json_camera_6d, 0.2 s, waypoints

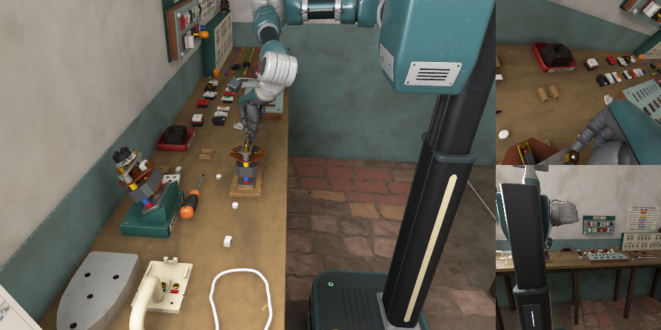R 5 -91 1016, 0 86 50, -48 -44 76, 3, tips 14 33 124, 16 59 125, 7 44 66, -10 40 59, -21 40 53. Base. Camera 1375, 0 -86 -51
{"arm": {"position": [0.005, -0.091, 1.016], "rotation": [-0.877, 0.241, -0.415, -0.480, -0.442, 0.758], "gripper": 0.003, "thumb": [0.014, 0.033, 0.124], "index": [0.016, 0.059, 0.125], "middle": [0.007, 0.044, 0.066], "ring": [-0.010, 0.040, 0.059], "little": [-0.021, 0.040, 0.053]}, "base": [0.000, 0.000, 0.000]}

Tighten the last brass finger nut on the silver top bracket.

{"arm": {"position": [0.005, -0.090, 1.016], "rotation": [-0.873, 0.243, -0.423, -0.488, -0.449, 0.749], "gripper": 0.004, "thumb": [0.014, 0.032, 0.124], "index": [0.016, 0.060, 0.125], "middle": [0.007, 0.044, 0.069], "ring": [-0.010, 0.040, 0.060], "little": [-0.021, 0.040, 0.054]}, "base": [0.000, 0.000, 0.000]}
